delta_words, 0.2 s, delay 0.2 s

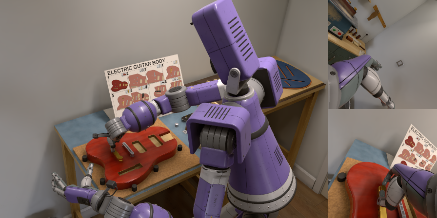R -174 1113 1250, -1 100 1, -14 -1 99, 7, tips 16 31 107, 18 61 109, 7 45 63, -10 42 56. L -248 872 858, -32 -1 95, 94 -12 31, 96, tips 15 12 123, 21 -106 124, 4 -106 125, -13 -107 122. Base. Camera 1181, 3 58 81, 100 -5 0

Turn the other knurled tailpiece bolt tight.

R away 2 ccw 41 tipright 1 open 6t500496500i500503499m500500501r500500500 L away 1 B500500500
